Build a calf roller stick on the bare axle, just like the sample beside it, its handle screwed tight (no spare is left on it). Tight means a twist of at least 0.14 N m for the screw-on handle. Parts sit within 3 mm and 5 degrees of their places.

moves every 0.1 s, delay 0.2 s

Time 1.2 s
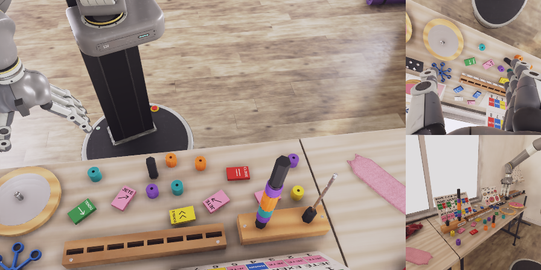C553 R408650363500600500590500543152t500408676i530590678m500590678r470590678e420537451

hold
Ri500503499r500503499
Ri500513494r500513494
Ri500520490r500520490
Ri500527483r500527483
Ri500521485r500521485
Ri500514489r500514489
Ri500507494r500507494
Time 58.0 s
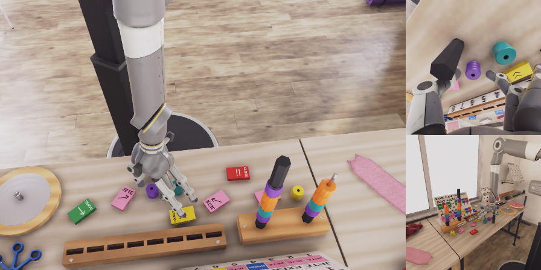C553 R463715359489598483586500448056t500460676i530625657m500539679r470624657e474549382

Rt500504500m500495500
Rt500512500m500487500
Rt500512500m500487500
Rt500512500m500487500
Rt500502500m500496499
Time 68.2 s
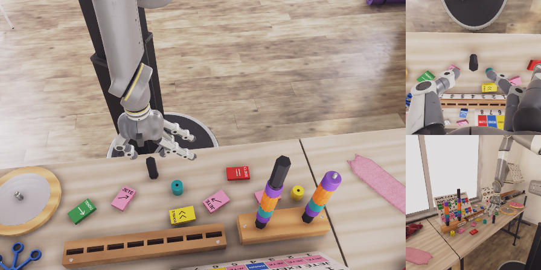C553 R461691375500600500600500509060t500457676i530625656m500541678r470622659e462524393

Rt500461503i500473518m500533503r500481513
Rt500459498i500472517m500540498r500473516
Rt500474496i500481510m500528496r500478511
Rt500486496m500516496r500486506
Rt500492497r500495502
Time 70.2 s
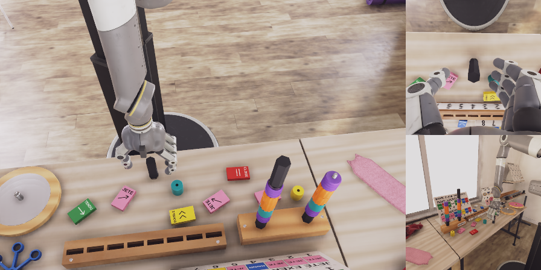C553 R461703375500600500600500509091t500436676i530549678m500550678r470549678e462536386

Rt500511500i500497500m500496500r500497500
Rt500511500r500498500
Rt500501500r500499500
Rt500503500i500497500m500497500r500497500
Rt500505500i500499500m500499500r500499500
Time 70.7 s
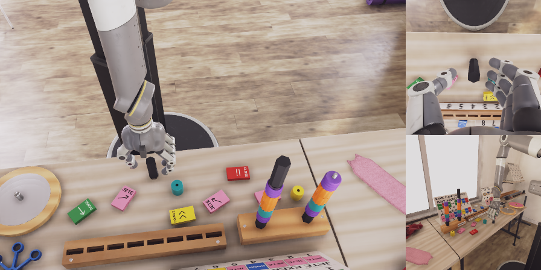C553 R461703375500600500600500509067t500451676i530542678m500542678r470542678e462536386

Rt500505500
Rt500505500
Ri500497500m500497500r500497500
Rt500506500i500493500m500493500r500493500
Rt500512500i500488500m500488500r500488500
Rt500512500i500488500m500487500r500488500
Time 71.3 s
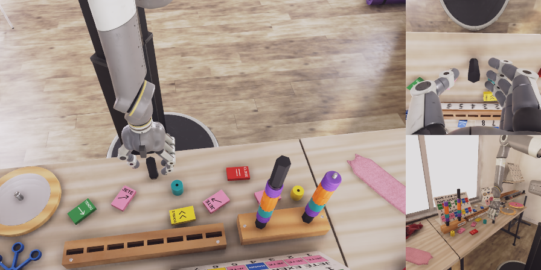C553 R461703375500600500600500509061t500456676i530540678m500540678r470540678e462536386

Rt500513500i500488500m500487500r500488500
Rt500513500i500488500m500487500r500488500
Rt500513500i500489500m500494500r500493500
Rt500506500i500494500m500494500r500494500
Rt500501499i500500499m500497499r500499500
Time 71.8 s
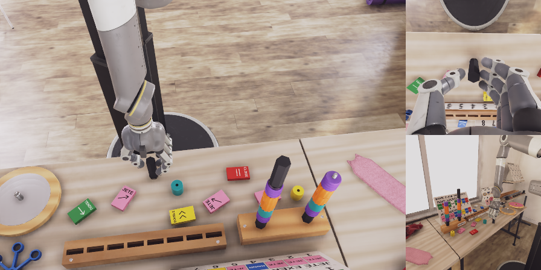C553 R461703375500600500600500509027t500471676i530523678m500522679r470523678e462536386

Rt500503498i500500499m500493498r500498499
Rt500507497i500498499m500492497r500497499
Rt500509496i500497499r500497498
R500495500t500509497i500496499m500491497r500496499
R500484500
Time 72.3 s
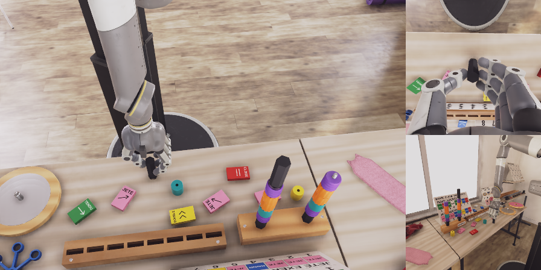C553 R461703375500600500600500509021t500476676i530518677m500520679r470517678e462536386

R502472501m500490497
R507462501m500489496
R515459501500498500500
R527461501501494500500e526467526
R537465501501490500500
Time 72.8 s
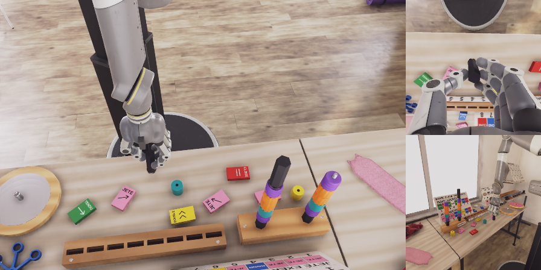C553 R463692375500600500600500509020t500478675i530514677m500521679r470514677e463525392

R543470502500489500500
R545473502500490500500
R545474502501490500500
R545474501501489500500
R545474500500489500500
